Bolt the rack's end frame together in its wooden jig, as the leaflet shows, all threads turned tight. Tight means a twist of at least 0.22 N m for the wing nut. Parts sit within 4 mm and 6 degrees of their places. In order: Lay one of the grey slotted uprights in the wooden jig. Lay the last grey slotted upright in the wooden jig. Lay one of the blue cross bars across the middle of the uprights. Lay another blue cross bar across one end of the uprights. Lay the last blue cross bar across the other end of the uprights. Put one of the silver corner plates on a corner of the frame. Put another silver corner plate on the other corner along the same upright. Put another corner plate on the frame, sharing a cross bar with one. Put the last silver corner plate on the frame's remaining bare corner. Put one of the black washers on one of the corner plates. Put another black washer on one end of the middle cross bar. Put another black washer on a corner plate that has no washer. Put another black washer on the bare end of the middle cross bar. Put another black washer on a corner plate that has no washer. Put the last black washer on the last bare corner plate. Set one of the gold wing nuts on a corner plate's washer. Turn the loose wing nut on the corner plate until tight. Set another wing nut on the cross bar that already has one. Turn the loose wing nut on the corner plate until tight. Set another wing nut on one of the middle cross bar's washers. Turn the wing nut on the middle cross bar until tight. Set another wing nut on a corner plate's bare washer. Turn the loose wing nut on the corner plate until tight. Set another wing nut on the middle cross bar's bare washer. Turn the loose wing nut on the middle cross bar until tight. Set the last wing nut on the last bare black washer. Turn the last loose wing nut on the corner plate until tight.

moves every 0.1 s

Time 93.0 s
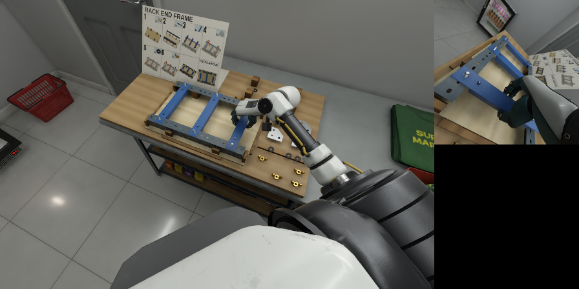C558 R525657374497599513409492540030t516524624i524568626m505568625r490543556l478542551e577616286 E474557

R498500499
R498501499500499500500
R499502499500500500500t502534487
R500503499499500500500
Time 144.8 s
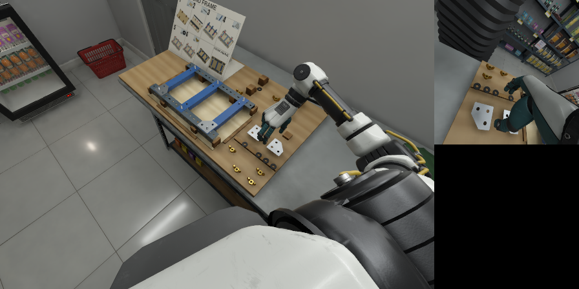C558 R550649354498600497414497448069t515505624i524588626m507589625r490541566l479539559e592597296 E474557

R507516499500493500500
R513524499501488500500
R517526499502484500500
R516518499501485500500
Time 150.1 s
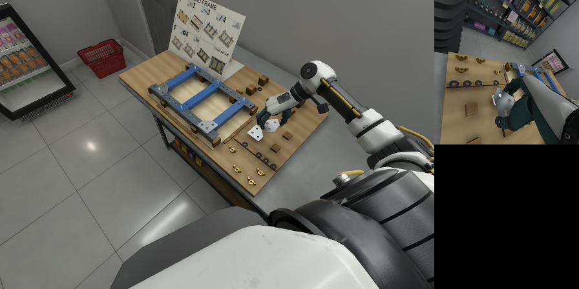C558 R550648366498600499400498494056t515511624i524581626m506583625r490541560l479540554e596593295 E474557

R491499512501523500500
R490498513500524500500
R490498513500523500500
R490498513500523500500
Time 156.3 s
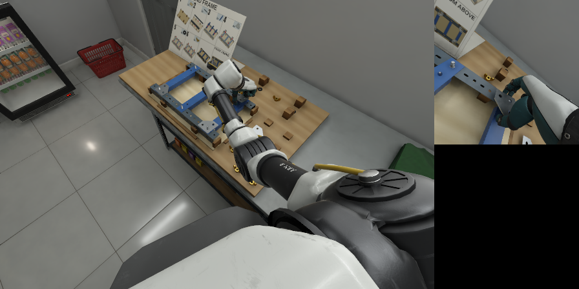C558 R525655407502600501570498571049t515514624i524577626m506579625r490540564l478540558e524612309 E474557

hold
hold
Rt500501500i500499500
Rt500501500i500499500
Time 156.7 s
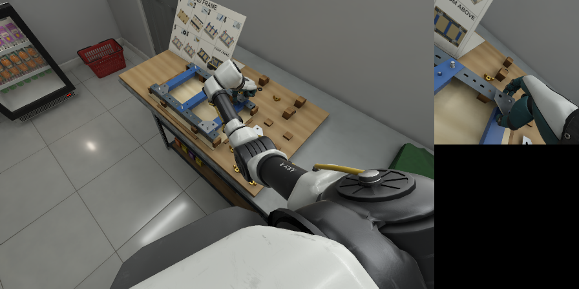C558 R525655407502600501570498571049t515514624i524578626m506579625r490540564l478540558e524612309 E474557

Rt500498500i500502500m500502500
Rt500495500i500505500m500505500
Rt500490500i500512500m500510500
Ri500509500m500507500r500500501l500500501
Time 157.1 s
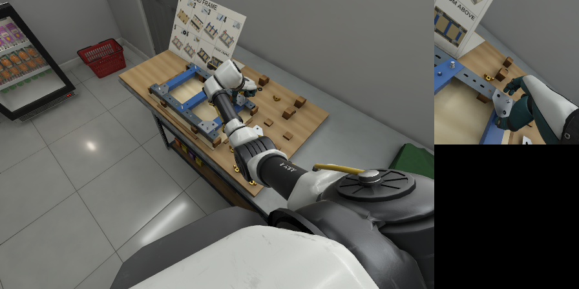C558 R525655407502600501570498571060t515509625i524584626m506585625r490540564l478540558e524612309 E474557

Rt500495500
Rt500499500r500500501
Rr500500501l501499501
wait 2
R500489498
R501480498500499500500
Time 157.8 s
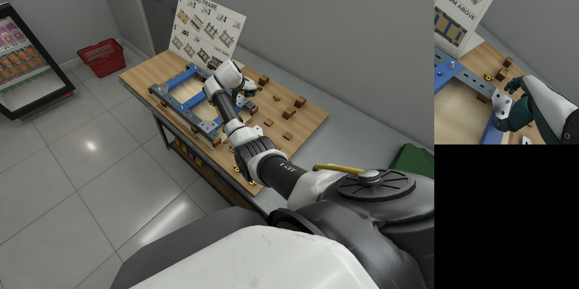C558 R525654407501600501570498571069t515505625i524589626m506588625r490540566l479539560e524612309 E474557

R502480495500495500500
R504487490500490500500
R507494483500482500500
R509496478500475500500
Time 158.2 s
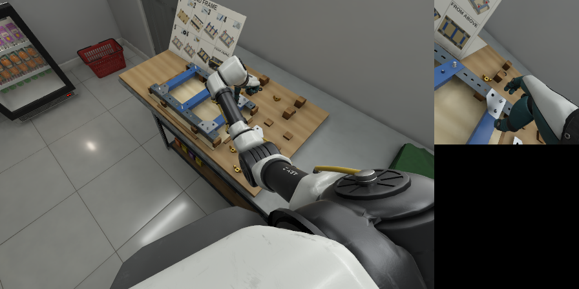C558 R527649404501600501564498577069t515505625i524589626m506588625r490540566l479539560e529615305 E474557

R509498475500471500500
R510498475500471500500
R510499475500471501500
R509499475500471501500
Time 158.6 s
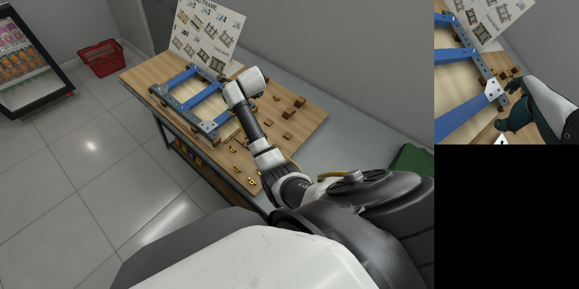C558 R531649394501600502525498597069t515505625i524589626m506588625r490540566l479539560e544623295 E474557

R509498475500471500500
R509498475500471500500
R510498475500471501500
R510498475500471501500
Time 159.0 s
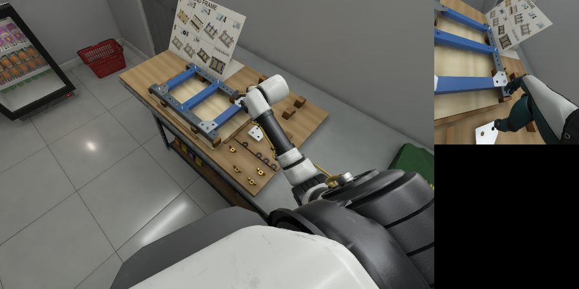C558 R535649385500600502485498599069t515505625i524589626m506588625r490540566l479539560e564622287 E474557

R510498476500471501500
R510501475499471501500
R510511476499471501500
R509521477499473501500
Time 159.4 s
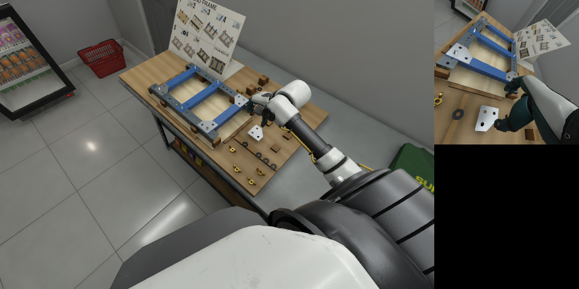C558 R538650375499600502448498585069t515505625i524589626m506588625r490540566l479539560e586611282 E474557

R507528482500478501500
R505526488500485500500
R503517494500492500500
hold
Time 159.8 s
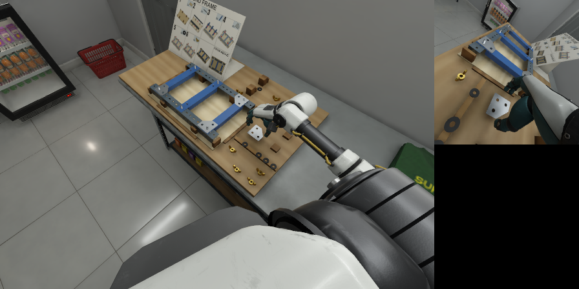C558 R540660370498600502430498571069t515505625i524589626m506588625r490540566l479539560e591608280 E474557

hold
R499498500500500500500
hold
R499503500
R499510500
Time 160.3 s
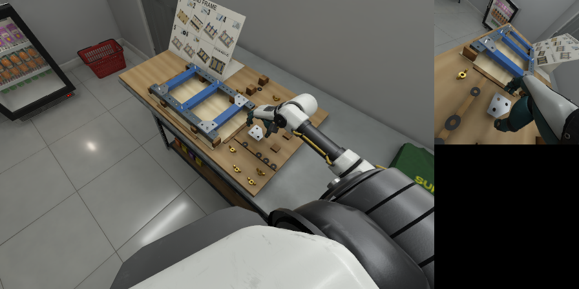C558 R541661370498600502429498571069t515505625i524589626m506588625r490540566l479539560e591608280 E474557

R499515500
R499516500
R499512500
R499506500
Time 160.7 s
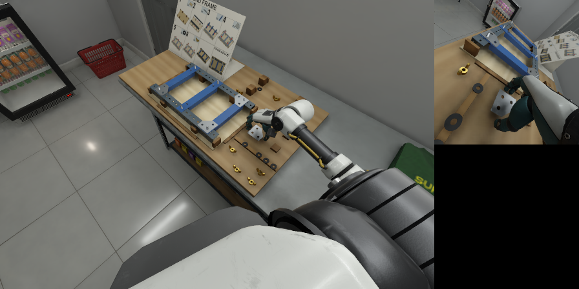C558 R541666370498600501429498571069t515505625i524589626m506588625r490540566l479539560e587612279 E474557

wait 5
R499499500
hold
hold
hold
Rt500504500i500496500m500495500
hold
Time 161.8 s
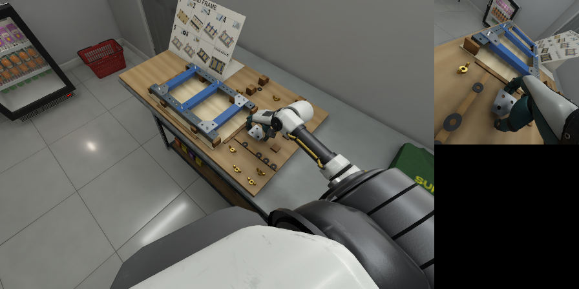C558 R541668370498600502429498571067t515506625i524588626m506587625r490540566l479539560e587612279 E474557

Rt500504500i500496500m500495500
Rt500504500i500496500m500496500
Rt500504500i500496500
Rt500499500i500501500m500499500
Rt500504500i500499500m500498500r500500499l500500499
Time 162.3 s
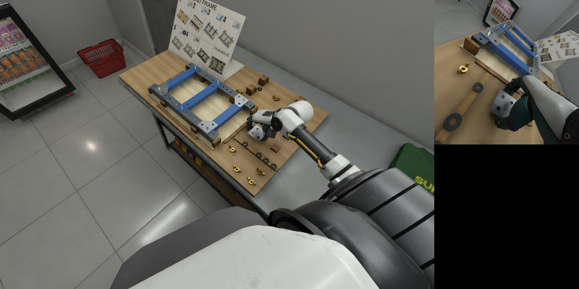C558 R541668370498600502429498571058t515509625i524583626m506582625r490540566l479539560e587612279 E474557

Rt500506500r500500497l500500498
Ri499497500m500497500l501500497
Rt500506500r500500497
Rm500496500r500500497l501500497
